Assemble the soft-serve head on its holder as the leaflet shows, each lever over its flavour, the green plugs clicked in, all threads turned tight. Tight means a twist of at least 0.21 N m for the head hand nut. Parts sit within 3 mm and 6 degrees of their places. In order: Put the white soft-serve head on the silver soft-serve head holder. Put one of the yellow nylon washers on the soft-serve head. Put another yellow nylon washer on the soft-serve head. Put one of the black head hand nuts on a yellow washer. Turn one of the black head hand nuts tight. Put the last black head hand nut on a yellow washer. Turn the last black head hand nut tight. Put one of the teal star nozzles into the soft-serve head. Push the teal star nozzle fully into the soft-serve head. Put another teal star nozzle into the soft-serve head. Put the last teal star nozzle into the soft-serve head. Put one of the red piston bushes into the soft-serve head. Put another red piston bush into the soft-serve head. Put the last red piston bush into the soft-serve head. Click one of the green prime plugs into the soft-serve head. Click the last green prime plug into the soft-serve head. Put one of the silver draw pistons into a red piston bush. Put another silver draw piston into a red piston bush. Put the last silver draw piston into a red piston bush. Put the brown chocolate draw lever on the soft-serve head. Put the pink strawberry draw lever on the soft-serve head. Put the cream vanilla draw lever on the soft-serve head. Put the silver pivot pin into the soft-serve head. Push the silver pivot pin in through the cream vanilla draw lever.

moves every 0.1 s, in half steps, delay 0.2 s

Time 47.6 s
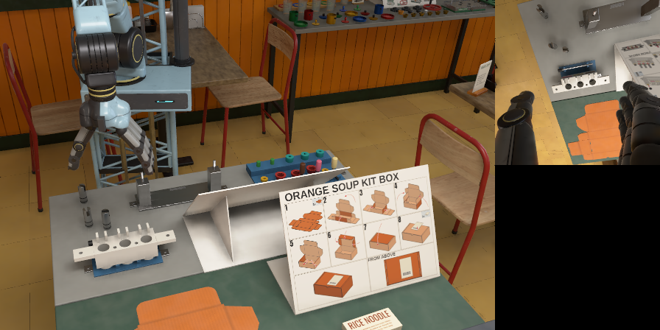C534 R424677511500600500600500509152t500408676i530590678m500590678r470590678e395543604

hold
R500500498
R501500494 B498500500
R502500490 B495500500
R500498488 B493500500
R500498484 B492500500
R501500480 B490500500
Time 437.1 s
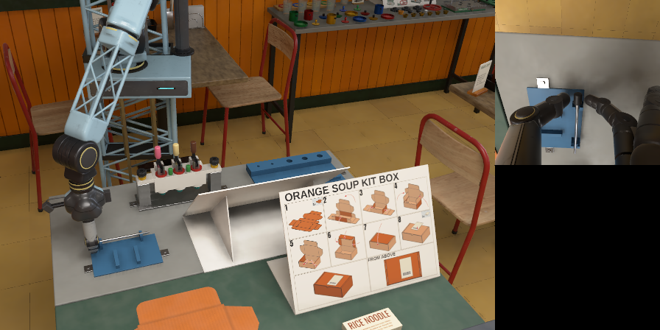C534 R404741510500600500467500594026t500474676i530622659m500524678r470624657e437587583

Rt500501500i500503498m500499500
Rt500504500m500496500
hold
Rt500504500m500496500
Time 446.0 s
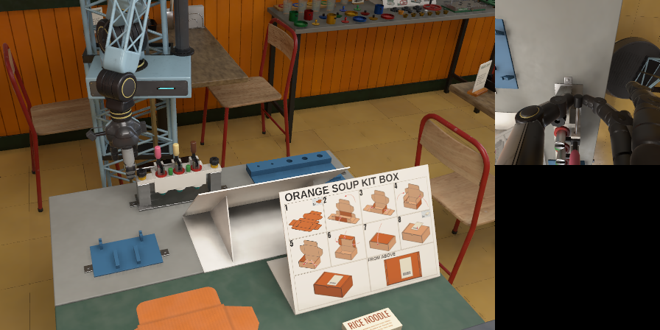C534 R419721568502600500467501594012t500482675i530595677m500517678r470595676e437552624

Rt500496500m500502500
Rt500496500m500503500
hold
Ri500509496r500509496
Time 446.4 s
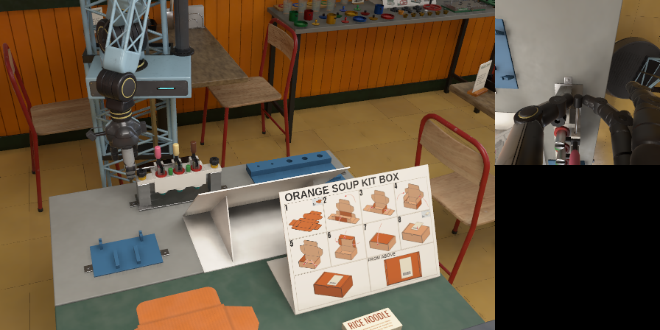C534 R419721568502600500467501594016t500479675i530595677m500519677r470595676e437552624

R490498496t500499500i500517491m500501500r500519490
R471494491500498500500t500498501i500518489m500501501r500519489
R461490492500490500500i500514491r500514490
R465492501500478502500i500512491m500501500r500509493
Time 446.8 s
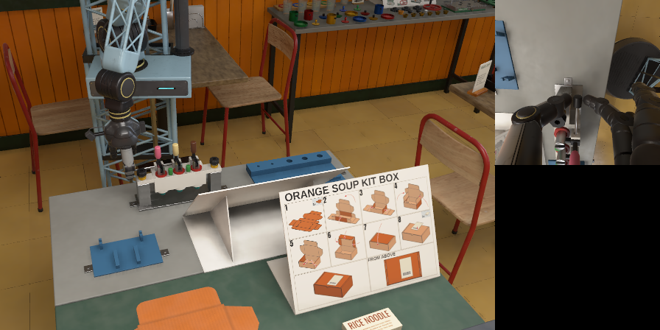C534 R417720567502600500466501594020t500478675i530609669m500521678r470611668e436552623

R476496508500470502500i500511491r500510492
R484498514500466502500i500506495
R485498516500466502500i500505496r500505496
R487498516500466502500i500505496
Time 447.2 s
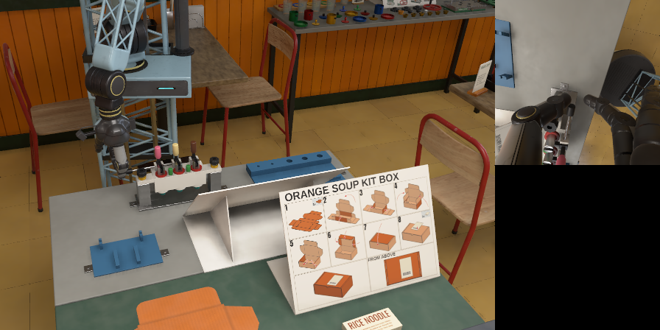C534 R411719568501600500448500585022t500476676i530621661m500522678r470623659e431550623

R494498513498472502500i500503497
R498500510500482500500
R503500509500490500500
hold
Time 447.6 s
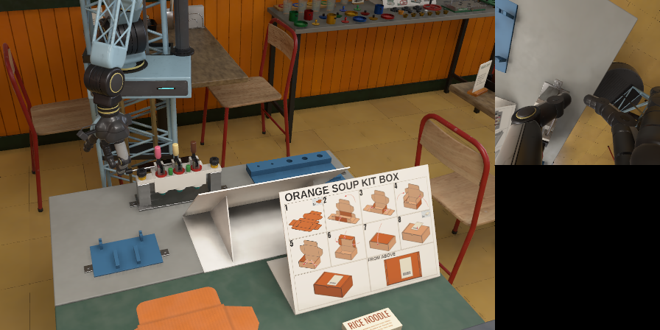C534 R409719571500600500431500573022t500476676i530624657m500522678r470624658e427548625

hold
hold
R502500500
R506500503
R508498503
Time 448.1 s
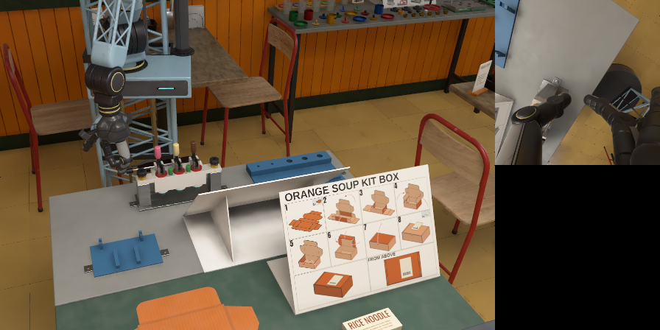C534 R410719572500600500430500571022t500476676i530625657m500522678r470623658e427548625

R510498504
R512500504
R512500504
R512500504
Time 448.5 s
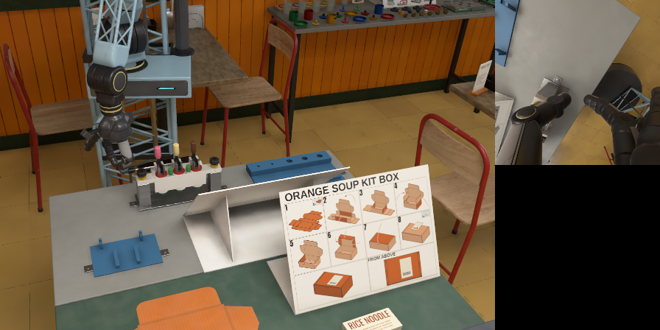C534 R411719572500600500430500571022t500476676i530625657m500522678r470623658e428548626

R510500504
R510500504
R512500504
R512500504
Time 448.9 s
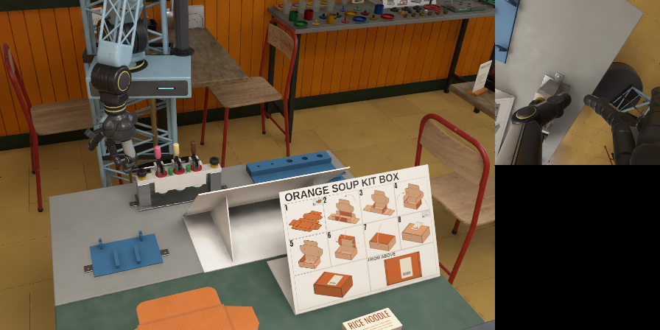C534 R414719573500600500430500572022t500476676i530625657m500522678r470623658e429547627

R510500504
R510500504
R512500504
R512500504
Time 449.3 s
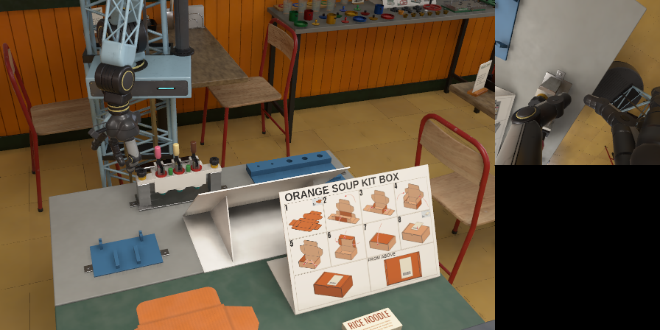C534 R416719574500600500430500572022t500476676i530625657m500522678r470623658e431547628

R512500504
R509500505
R509500505
R512500504
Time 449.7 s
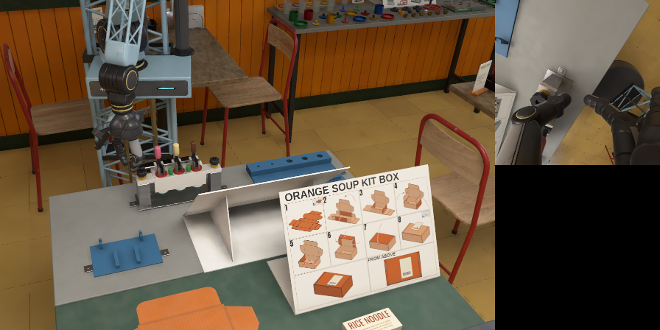C534 R419719575500600500430500572022t500476676i530625657m500522678r470623658e432547629

R512500504
R510500504
R510498504
R512498504
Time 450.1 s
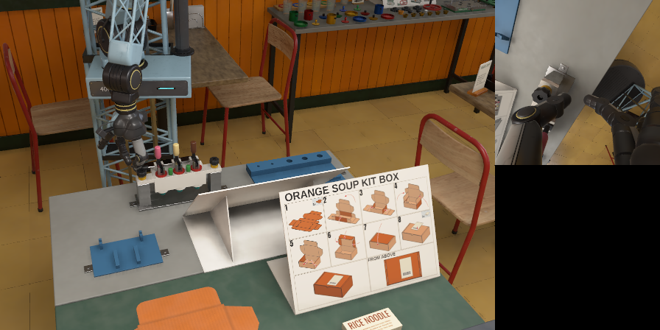C534 R421719576500600500430500572022t500476676i530625657m500522678r470623658e433547630

R511500506
R509500505
R510500504
R512500504
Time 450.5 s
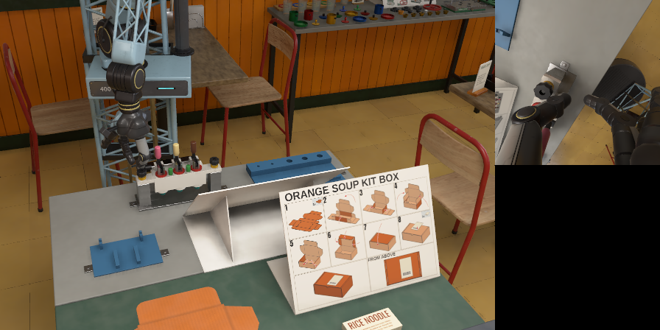C534 R423719577500600500430500572022t500476676i530625657m500522678r470623658e434547631

R512500504
R512500504
R500500500
Rt500498501
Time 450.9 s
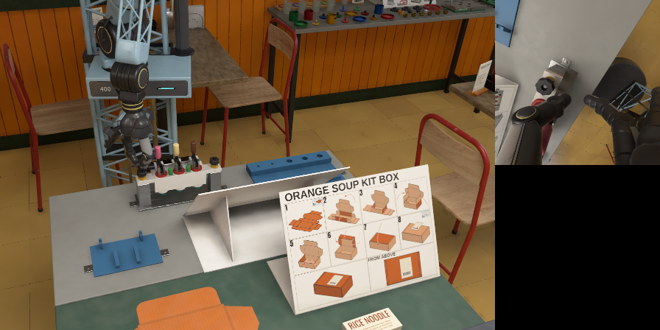C534 R425719577500600499430500572021t500477675i530625657m500522678r470623658e435547632

Rt500497501
Rt500498501
hold
R500500500
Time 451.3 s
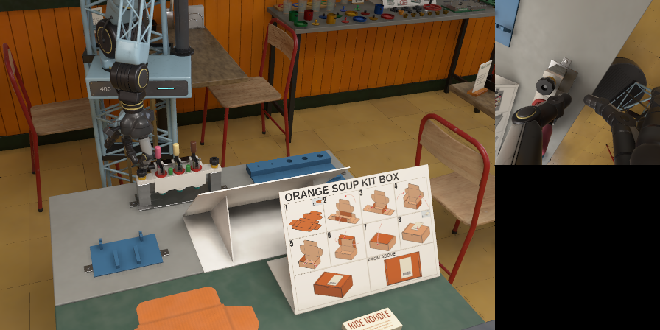C534 R425719577500600500430500572022t500476676i530625657m500522678r470623658e434547632

hold
R486490496t500498500
R469478491
R459454479t500499500
R457434467t500499500m500502501
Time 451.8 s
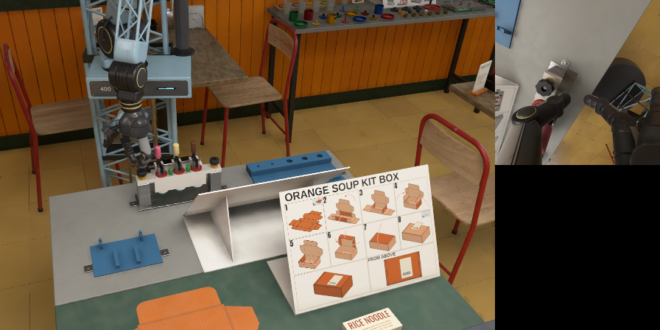C534 R422716576500600500430500571023t500475676i530625657m500522678r470623658e433546633

R465426452t500496500m500505501
R475428441t500493500m500508500
R487444443t500493500m500507500
R493462456
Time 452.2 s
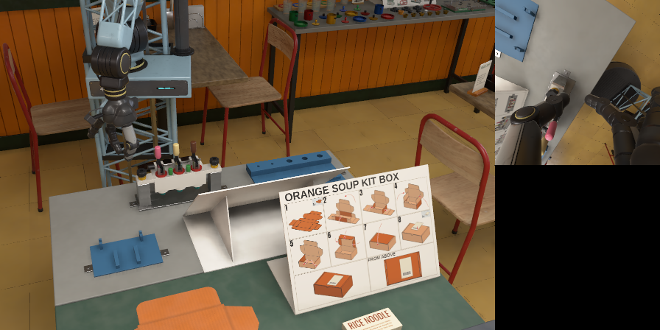C534 R415701567500600500430501572031t500472676i530625657m500526678r470623658e427542639

R498480475
hold
hold
hold
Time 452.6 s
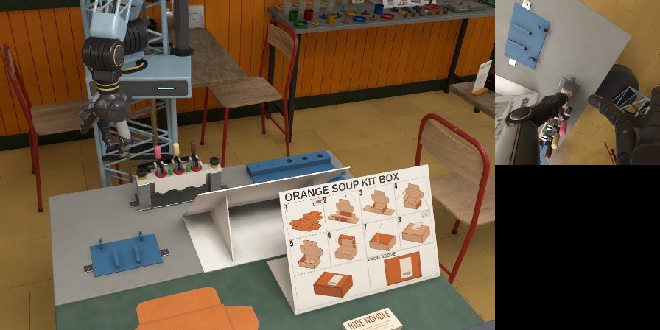C534 R414696561500600500430500572039t500467676i530625657m500530678r470623658e427542639

hold
hold
hold
hold
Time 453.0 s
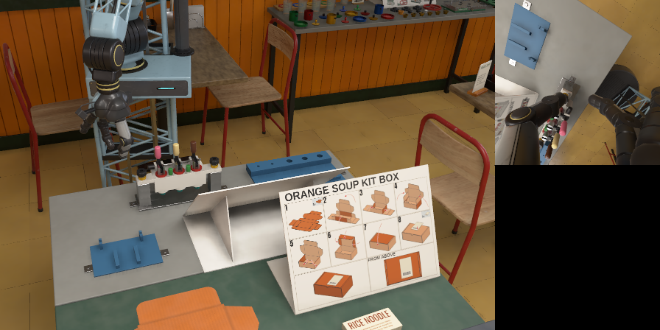C534 R414696561500600500430500572040t500467676i530625657m500530678r470623658e427542639

hold
hold
hold
